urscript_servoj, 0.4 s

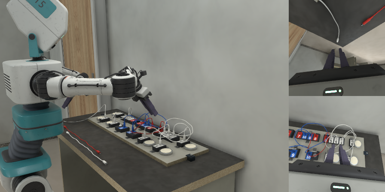R joints 92 55 -90 116 60 -75 65, 554 -234 180, 58 -1 -82, 0 -100 2, 18. L joints 107 65 -124 112 79 -110 -1, 328 478 118, -32 57 -76, -74 -65 -18, 19. Torso joints 355. Base. Camera -234 -1322 554, 55 81 -21, 82 -56 -3
servoj([1.6070, 0.9628, -1.5757, 2.0323, 1.0410, -1.3132, 1.1376]) # right
rq_move(218) # right
servoj([1.8739, 1.1300, -2.1591, 1.9487, 1.3780, -1.9222, -0.0107]) # left
rq_move(218) # left
set_torso([0.355])
set_base([0.000, 0.000, 0.0000])

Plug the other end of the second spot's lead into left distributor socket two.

servoj([1.6079, 0.9626, -1.5751, 2.0315, 1.0423, -1.3140, 1.1367]) # right
servoj([1.7552, 1.0677, -2.2830, 1.8830, 1.2492, -1.9049, -0.2053]) # left
set_base([0.000, 0.000, 0.0002])
